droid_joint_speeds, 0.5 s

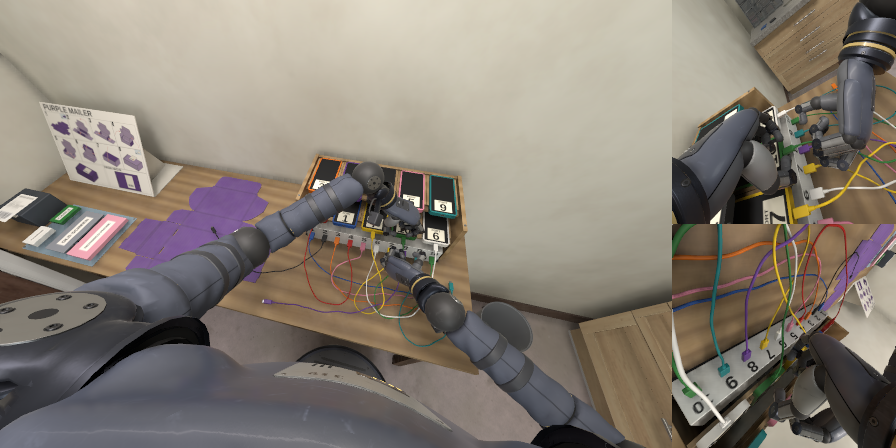R joints 5 39 -50 122 -11 -39 -57, 465 -101 115, 96 -12 -26, 0 91 -42, 29, tips 16 16 107, 16 77 108, 6 44 74, -10 40 66, -21 39 60. L joints 43 9 -50 85 62 -74 -31, 493 -80 145, -6 -6 -100, -13 99 -5, 13, tips 17 -27 106, 17 -67 107, 6 -44 74, -10 -40 66, -21 -39 59. Torso joints 790. Base. Head 14 55. Camera 120 17 691, 56 14 -82, 24 -97 0

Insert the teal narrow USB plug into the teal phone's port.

[-0.10, 0.33, 0.11, 0.32, 0.26, -0.13, 0.13, 0.87, 0.001, 0.020, 0.000, 0.003, -0.025, 0.000, 0.000, 0.000, 0.000, 0.000, 0.000, 0.000, 0.000, 0.000, 0.000, 0.02, 0.05, -0.17, 0.32, -0.39, -0.01, 0.17, 0.99, 0.003, -0.022, -0.007, 0.004, 0.017, -0.006, 0.001, 0.002, -0.002, 0.000, 0.000, -0.003, -0.001, 0.000, -0.004, 0.000, 0.000, 0.000, 0.000, 0.00, 0.00]
